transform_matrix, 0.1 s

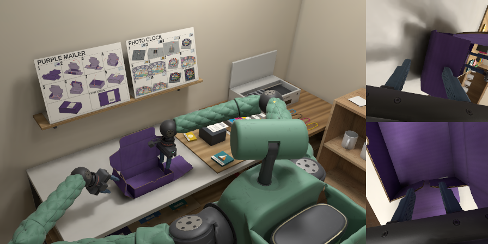R 755 -107 71, 1 9 -100, 100 0 1, 45. L 753 187 74, 14 -71 -69, 0 -69 72, 60. Base. Camera -456 706 1285, 67 -50 -55, -58 -81 4
right matrix: -0.002 1.000 0.009 0.755 0.996 0.002 0.092 -0.107 0.092 0.009 -0.996 0.071; gripper: 0.045
left matrix: 0.990 0.004 0.140 0.753 0.104 -0.692 -0.715 0.187 0.094 0.722 -0.685 0.074; gripper: 0.060
base: 0.000 0.000 0.000

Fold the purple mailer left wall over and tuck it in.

right matrix: -0.001 1.000 0.001 0.754 0.996 0.001 0.088 -0.108 0.088 0.001 -0.996 0.060; gripper: 0.047
left matrix: 0.985 0.004 0.170 0.757 0.127 -0.683 -0.719 0.178 0.114 0.730 -0.673 0.073
base: 0.000 0.000 0.001
